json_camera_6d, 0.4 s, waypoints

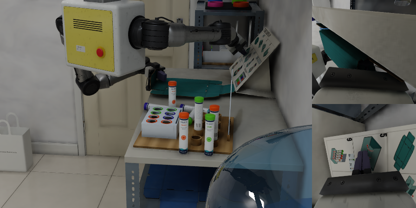R 468 -282 2334, 61 44 66, 71 -67 -22, 0. L 40 -137 2210, 60 41 -69, 79 -21 57, 0. Base. Camera 1528, 0 -94 -34
{"right": {"position": [0.468, -0.282, 2.334], "rotation": [-0.342, -0.604, 0.720, 0.712, -0.667, -0.221], "gripper": 0.000}, "left": {"position": [0.040, -0.137, 2.210], "rotation": [-0.087, 0.887, 0.453, 0.795, -0.212, 0.569], "gripper": 0.000}, "base": [0.000, 0.000, 0.000]}

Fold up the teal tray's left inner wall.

{"right": {"position": [0.478, -0.272, 2.334], "rotation": [-0.346, -0.604, 0.718, 0.713, -0.667, -0.218], "gripper": 0.005}, "left": {"position": [0.042, -0.131, 2.200], "rotation": [-0.087, 0.891, 0.446, 0.792, -0.209, 0.573], "gripper": 0.000}, "base": [0.000, 0.000, 0.000]}
